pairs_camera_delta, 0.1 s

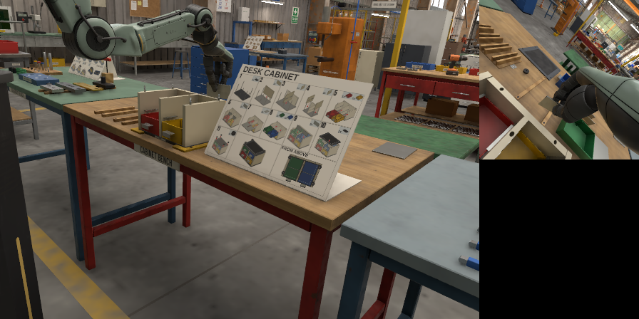R -83 -261 1291, -1 92 40, 49 -35 80, 0, tips 19 46 148, 30 63 149, 7 64 149, -14 52 67. Base. Camera 1233, 6 -94 -34

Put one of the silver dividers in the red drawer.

position x=-43 y=-26 z=-11 rotation rx=-0.8 ry=+3.8 rz=+1.0 grip=+1 thumb thumb_x=+0 thumb_y=+11 thumb_z=-4 index index_x=-1 index_y=-6 index_z=-3 middle middle_x=+0 middle_y=-6 middle_z=-3 ring ring_x=+0 ring_y=+0 ring_z=+0 | base forward=+0 left=+0 turn_left=+0.0
